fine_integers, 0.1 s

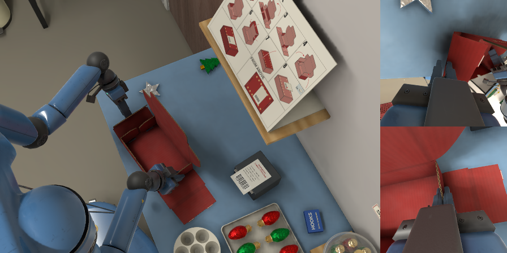R 432 -107 23, 61 -9 -79, -16 -99 -2, 6. L 460 196 60, -6 -49 -87, -13 -86 49, 13. Base. Camera 148 -522 1479, 28 32 -90, 71 -70 -3
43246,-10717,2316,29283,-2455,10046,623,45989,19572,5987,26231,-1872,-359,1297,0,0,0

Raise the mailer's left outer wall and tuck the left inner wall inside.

43092,-11006,884,29159,-2541,9781,5,45844,17487,7559,26156,-1877,-425,3600,-10,-21,-4
